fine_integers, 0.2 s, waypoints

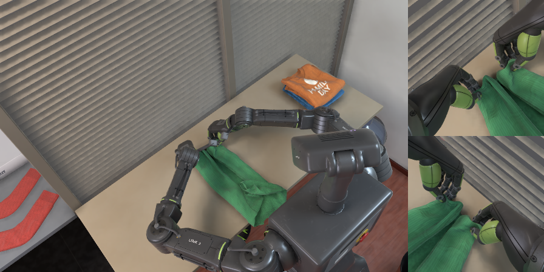R 594 -69 28, -1 17 -98, 96 26 3, 0, tips 17 44 122, 23 58 126, 4 56 124, -13 52 122, -27 54 110. L 601 42 32, 0 -17 -98, -97 25 -5, 0, tips 16 -42 122, 20 -58 125, 4 -56 125, -12 -51 122, -28 -53 110. Base. Camera -174 439 1290, 52 -31 -79, -63 -77 -12
59425,-6907,2819,-18269,-24036,-1983,0,1722,4380,12234,2268,5789,12561,407,5606,12434,-1265,5186,12188,-2709,5368,10962,60073,4153,3191,18515,-24000,2120,0,1607,-4245,12249,1995,-5776,12540,411,-5633,12511,-1248,-5094,12166,-2761,-5311,10964,0,0,0

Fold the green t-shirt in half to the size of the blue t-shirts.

58381,-7050,4033,-18459,-23990,-2434,0,1623,5183,11933,2069,4888,12260,408,5412,12335,-1264,5134,12185,-2713,5348,10961,59060,4221,4637,18735,-23976,2533,0,1670,-5073,11937,2019,-4886,12237,374,-5323,12371,-1248,-5119,12165,-2753,-5261,10961,-20,-9,0
